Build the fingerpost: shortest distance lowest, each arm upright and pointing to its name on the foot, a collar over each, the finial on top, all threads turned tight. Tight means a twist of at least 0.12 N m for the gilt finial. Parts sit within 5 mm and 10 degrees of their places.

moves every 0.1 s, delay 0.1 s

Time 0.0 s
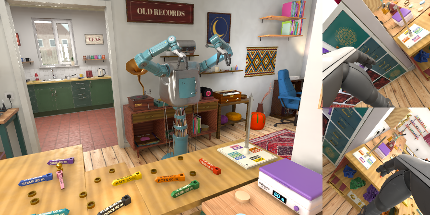C515 R538523614500600500550500413096t515488623i521606624m504606625e461508635 L621520638500600500450500587096t515512623i521394624m504394625e654497712

hold
Rm500498500
Ri498500500m500481499
Ri496500500m500456485
Ri495500500m501444462
Ri496500500m502456456
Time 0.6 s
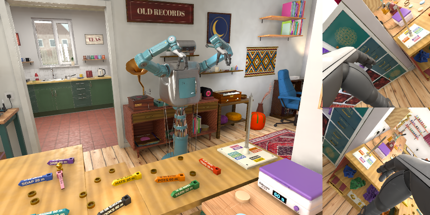C515 R538523614500600500550500413082t515488623i518606624m504564611e461508635 L621520638500600500450500587096t515512623i521394624m504394625e654497712

Rm502480467
Rm501495485
Rm501498493
Ri499497501m500500495
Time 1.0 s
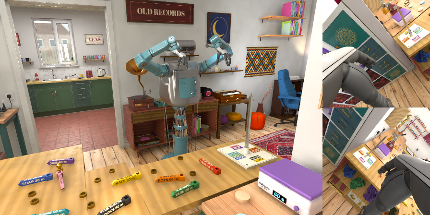C515 R538523614500600500550500413072t515488623i516605624m506544578e461508635 L621520638500600500450500587096t515512623i521394624m504394625e654497712

R499505498500499500500t500506501i500489501
R499512494501497499500t500511501i500484501
R497526487502494497500t500512501i500487500
R496542480502490496500t500513500i500489500
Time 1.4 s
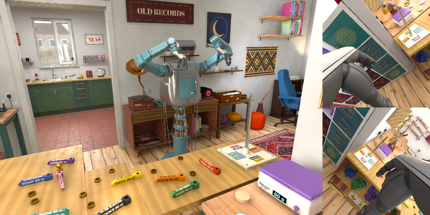C515 R538529612502600502554500416055t515497624i515590625m506544574e459513635 L622520638500600500450500587096t515512623i521394624m504394625e654497712

R494553475503487495500t500513500
R494558473504486494500t500513500i500494500
R494560473504486494500t500506500i500495500
R493560475504486494500t500504500i500495500
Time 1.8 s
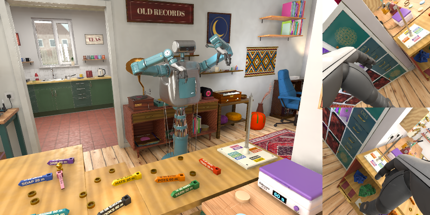C515 R537553601508599508569500428037t515511624i515582625m506544574e450526638 L621520638500600500450500587096t515512623i521394624m504394625e654497712

R492561477505486494500t499500500i500498500
R491563480506487494500t500511499i500489499m500500498e497514501
R489564486507488494500t500501500i500499500m500499500e500511499
R486564492507489494500t500506500i500494500
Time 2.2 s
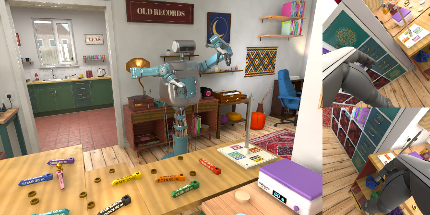C515 R533579593514597520582501443027t515517624i515575625m506544573e449533639 L622520638500600500450500587096t515512623i521394624m504394625e654497712

R484564496509490493500t500497500i500505500m500500501
R481563499510491493500i500503500
R479560501511492493500
R479554502511493493500
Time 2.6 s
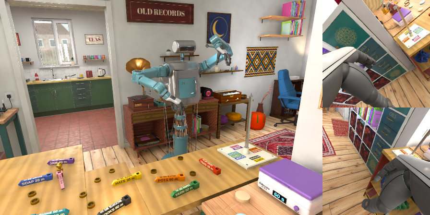C515 R526606592519591537589501454032t515514624i515579625m506544574e452541636 L621520638500600500450500587096t515512623i521394624m504394625e654497712

R483542502509495494500
R488528502507496496500
R493514501
hold
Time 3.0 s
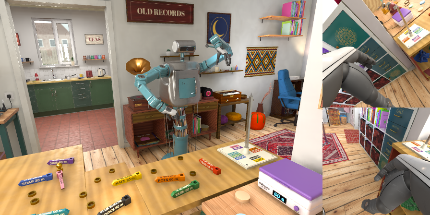C515 R520619593522585548591500460032t515514624i515579625m506544574e457549634 L621520638500600500450500587096t515512623i521394624m504394625e654497712

R500500500500500500500
hold
hold
B500498501
B501494504
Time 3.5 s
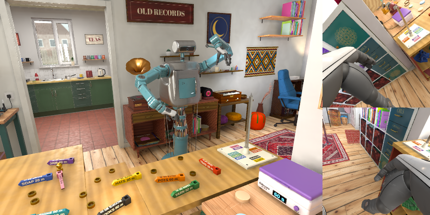C515 R520619593522585548591500460032t515514624i515579625m506544574e457549634 L622520638500600500450500587096t515512623i521394624m504394625e654497712

B502489507
B503483511
B503478515
B504472518
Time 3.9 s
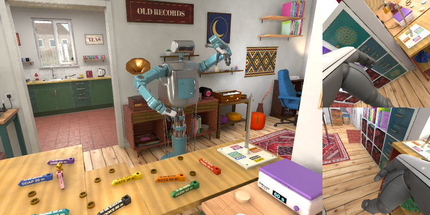C515 R519619588520585549593500463032t515514624i515579625m506544574e455549626 L619520636500600500447500585096t515512623i521394624m504394625e649497711

B505467521
B506462525
B507458528
B508454530
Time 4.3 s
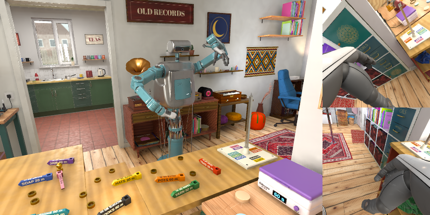C515 R517619576516585550595500470032t515514624i515579625m506544574e451549609 L613520631500600500441500581096t515512623i521394624m504394625e638497708

B509450533
B510446536
B511442538
B511439540
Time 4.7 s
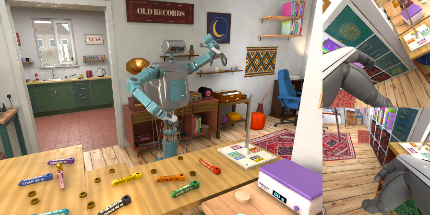C515 R517619557511585552598500480032t515514624i515579625m506544574e447549583 L606520623500600500433500574096t515512623i521394624m504394625e622497702

B511436542
B512434543
B513433545
B513431546
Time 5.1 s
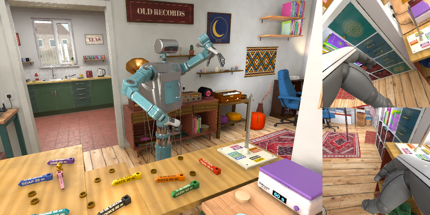C515 R518619535504585553600500494032t515514624i515579625m506544574e446549552 L598520613500600500423500564096t515512623i521394624m504394625e604497693

B513430546
B513429546
B513429547
B513429547
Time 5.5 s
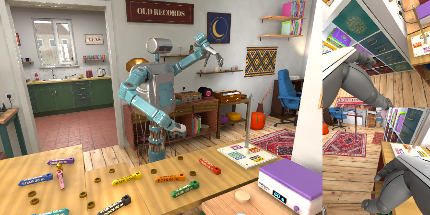C515 R524619512496585553600500508032t515514624i515579625m506544574e450549518 L591520600500600500415500553096t515512623i521394624m504394625e585497680

B514430546
B513431546
B513433545
B512434543
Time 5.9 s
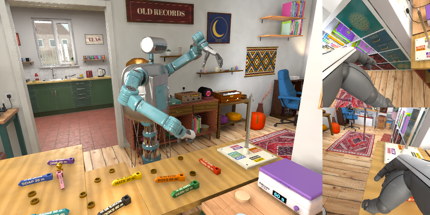C515 R533619490488585552597500522032t515514624i515579625m506544574e458549485 L587520587500600500408500540096t515512623i521394624m504394625e569497665

B511437541
B511440540
B511443538
B510446536
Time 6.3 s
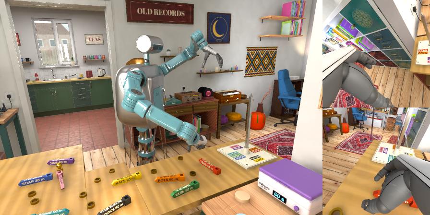C515 R543619472482585550594500534032t515514624i515579625m506544574e469549458 L584520574500600500404500528096t515512623i521394624m504394625e557497650

B508449533
B507454530
B507458527
B506463525
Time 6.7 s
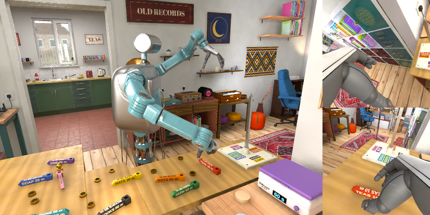C515 R551619458477585548590500543032t515514624i515579625m506544574e480549438 L583520565500600500402500519096t515512623i521394624m504394625e549497638

B505468522
B505473518
B504478514
B502484510
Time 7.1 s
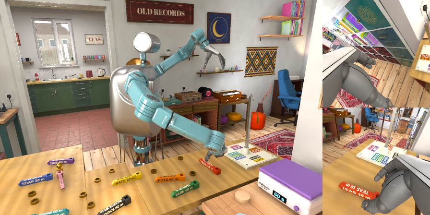C515 R558619451475585547588500548032t515514624i515579625m506544574e488549426 L584520559500600500401500513096t515512623i521394624m504394625e545497630

B501489507
B501494504
hold
hold
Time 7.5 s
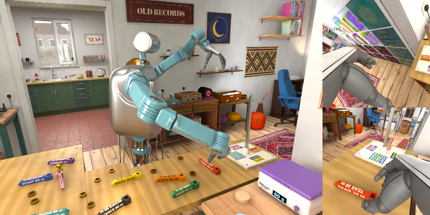C515 R559619449474585546587500549032t515514624i515579625m506544574e490549424 L584520558500600500401500512096t515512623i521394624m504394625e544497628

hold
hold
hold
hold
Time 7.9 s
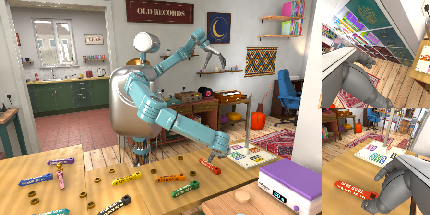C515 R559619450474585546587500549032t515514624i515579625m506544574e489549424 L584520558500600500401500512096t515512623i521394624m504394625e544497628

hold
R503506501t500501500
R506513503t500506500i500495500m500500499
R509523504t500503500i500498500m501500500
R510529504t500505500i500495500m500500499
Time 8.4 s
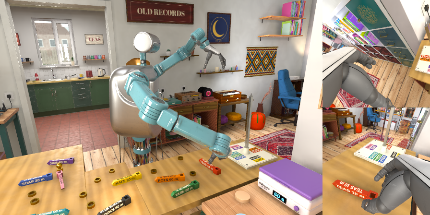C515 R561623450474585546587500549029t515517624i515577625m506544574e493552426 L584520558500600500401500512096t515512623i521394624m504394625e544497628

R507529503t500501500i500499500m500500501e513523512
R503525501t500504500i500495500e507522510
R500517500t500504500i500496500
R499510500i500496500
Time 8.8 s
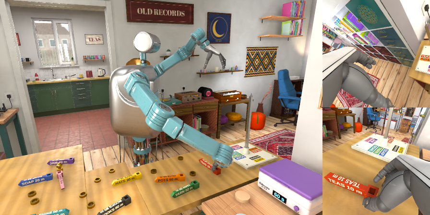C515 R563634451474585546587500549024t515520624i515573625m506544575e497561430 L584520558500600500401500512096t515512623i521394624m504394625e544497628

R500505500t500504500i500496500
R500502500t500503500i500496500
Rt500503500i500496500
Rt500503500i500496500
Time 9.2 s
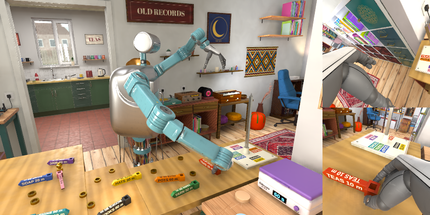C515 R563636452474585546587500549017t515524624i516569625m506544575e497561431 L584520558500600500401500512096t515512623i521394624m504394625e544497628

Rt500504500i500496500
Ri500496500
Rt500504500i500495500
Rt500504499i500495499m500500499
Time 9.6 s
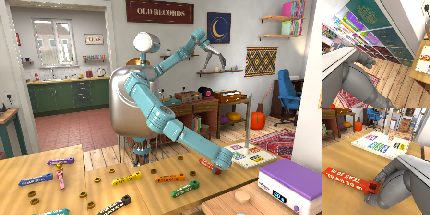C515 R563636451474585546587500549013t515527624i515565626m506544575e497561431 L584520558500600500401500512096t515512623i521394624m504394625e544497628

Rt501511497i502489496m500500497
Rt502518495i503483494
Rm500500497
R500499500t501518495i502483495m500500497
R500493500m500500497
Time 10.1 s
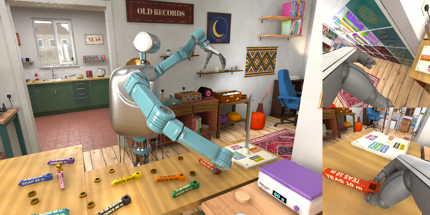C515 R563636451474585546587500549011t515528624i517563625m506544571e497561430 L584520558500600500401500512096t515512623i521394624m504394625e544497628

R500485500m500500497
R501470501500501500500
R502456502500503500500t502518495i502483494m500500497
R503446505500507500500
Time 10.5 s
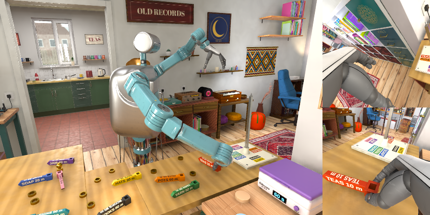C515 R564627452475585546587500548011t515528624i516563625m506544568e493554426 L584520558500600500401500512096t515512623i521394624m504394625e544497628

R505441509501511500500
R506440512501514500500m500500497
R507441513501516501500
R508441514501517501500e481476494
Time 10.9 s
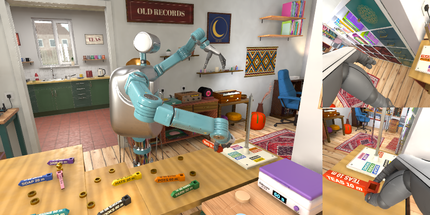C515 R566602456483585550594500533011t515528624i515563625m507544565e482543421 L584520558500600500401500512096t515512623i521394624m504394625e544497628

R508441515501517500500m500501498e484479496
R508441515501518500500e487482497
R509442515502518500500e493487499
R511442515502519500500
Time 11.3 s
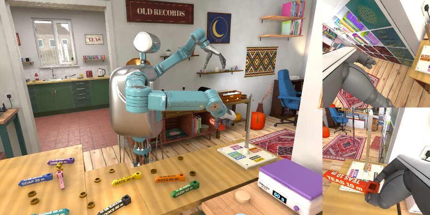C515 R570577462496585553600500508011t515528624i515563625m507545563e477535419 L584520558500600500401500512096t515512623i521394624m504394625e544497628

R513443515501520501500
R517444515501522500500
R521446515502523500500
R528452514502525500500
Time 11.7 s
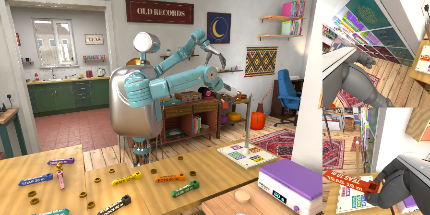C515 R576552469513584553597499477011t515528624i515563625m507545563e483530421 L584520558500600500401500512096t515512623i521394624m504394625e544497628

R535460514502527500500
R542473514501528499500e547478519
R546485515501529499500
R546496521501529499500
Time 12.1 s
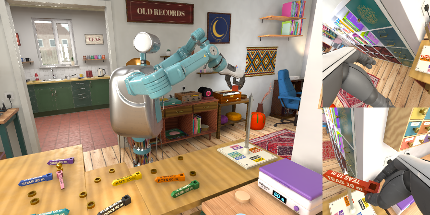C515 R592537475532583545581500442011t515528624i515563625m507545563e503521429 L584520558500600500401500512096t515512623i521394624m504394625e544497628

R544504528501528498500
R539511532501526498500
R533514533501524499500
R523513527501518499500
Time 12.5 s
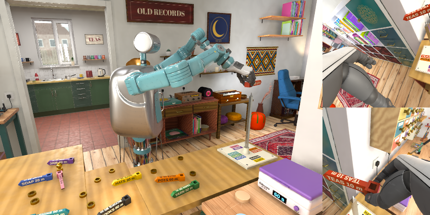C515 R610539487549582530553500415011t515528624i515563625m507545563e523518448 L584520558500600500401500512096t515512623i521394624m504394625e544497628

R514508517500511499500
R506504507500505500500
R502502502
hold
